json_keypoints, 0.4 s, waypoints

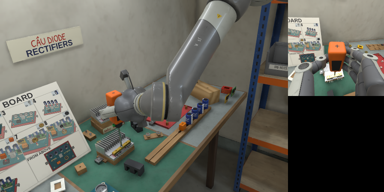R 699 448 216, 90 -11 -42, -12 -99 1, 36, tips 0 -30 176, 30 28 178, 0 29 178, -30 30 178. Base. Camera 149 807 570, 67 -59 -44, -69 -73 -7
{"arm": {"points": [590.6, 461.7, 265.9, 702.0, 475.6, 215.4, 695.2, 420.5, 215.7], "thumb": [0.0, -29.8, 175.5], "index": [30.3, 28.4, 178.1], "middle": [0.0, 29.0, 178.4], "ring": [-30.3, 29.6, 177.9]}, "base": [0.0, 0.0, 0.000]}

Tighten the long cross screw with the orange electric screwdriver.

{"arm": {"points": [590.1, 461.9, 262.4, 700.5, 467.6, 211.3, 695.0, 427.0, 211.4], "thumb": [0.0, -1.9, 164.6], "index": [30.3, 10.6, 172.2], "middle": [0.0, 10.2, 172.5], "ring": [-30.3, 11.5, 172.1]}}
